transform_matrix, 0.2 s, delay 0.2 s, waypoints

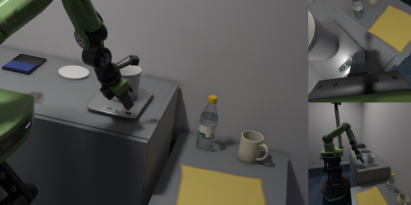R 304 436 61, 35 45 -82, 79 -61 0, 0. Camera 662 -939 808, -18 87 -46, 96 25 11
matrix: 0.497 0.795 0.348 0.304 0.653 -0.607 0.453 0.436 0.571 0.003 -0.821 0.061; gripper: 0.000

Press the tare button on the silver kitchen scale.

matrix: 0.499 0.797 0.342 0.305 0.654 -0.605 0.455 0.437 0.569 -0.003 -0.822 0.058
